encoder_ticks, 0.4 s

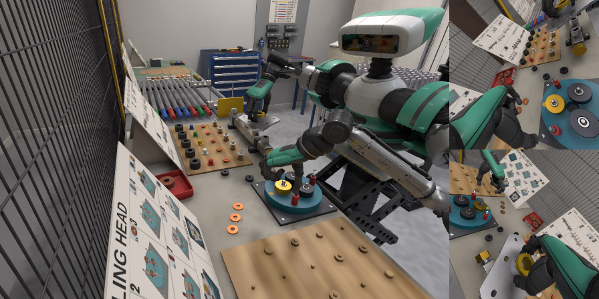R joints 112 78 -78 139 86 -73 39, 406 -167 155, 0 1 -100, 90 44 0, 39, tips 15 19 124, 24 73 125, 6 74 125, -10 43 55, -22 42 51. L joints 62 52 -34 114 80 -82 -5, 502 161 101, -1 0 -100, -61 79 0, 42, tips 15 -4 124, 15 -78 110, 6 -44 74, -10 -40 66, -21 -39 59. Torso joints 192. Base. Camera 808 591 480, -29 -83 -48, -95 32 1
3317,2932,1158,3631,3026,1222,2486,39,15,19,124,24,73,125,6,74,125,-10,43,55,-22,42,51,2750,2644,1656,3340,2957,1114,1989,42,15,-4,124,15,-78,110,6,-44,74,-10,-40,66,-21,-39,59,192,0,0,2048

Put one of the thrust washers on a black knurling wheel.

3318,2932,1159,3630,3028,1220,2486,24,19,53,113,22,55,120,6,58,120,-10,44,55,-22,42,51,2827,2537,1602,3130,2830,1137,2012,25,16,-20,107,17,-73,107,6,-43,73,-10,-40,65,-21,-39,60,192,0,0,2048
